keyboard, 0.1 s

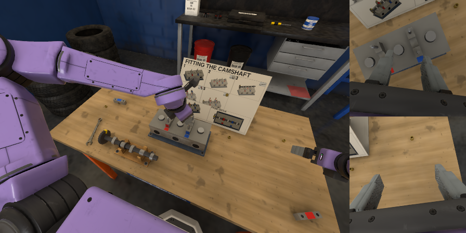R 465 441 203, 22 79 58, 93 0 -36, 94. L 35 413 355, 25 90 37, 57 17 -80, 51. Base. Head 22 50. Camera 617, 0 76 65, 100 0 0

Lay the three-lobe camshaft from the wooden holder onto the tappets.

L> a20 s2 k2 e4 j2 z6
